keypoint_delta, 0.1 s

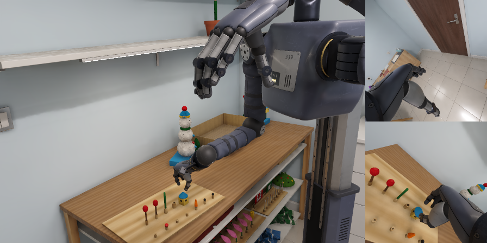R -31 615 1076, -6 98 20, -69 -18 70, 15, tips 15 26 124, 15 68 125, 7 44 74, -10 41 66, -21 39 60. L 79 91 463, 0 100 0, 95 0 32, 96, tips 15 12 123, 21 -106 124, 4 -106 125, -13 -107 122, -28 -104 102. Camera 1489, -1 30 95, 100 5 0

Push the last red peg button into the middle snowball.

R469513449522496510516500505t500500500i500500500m500500500r500500500l501500499 L500500500
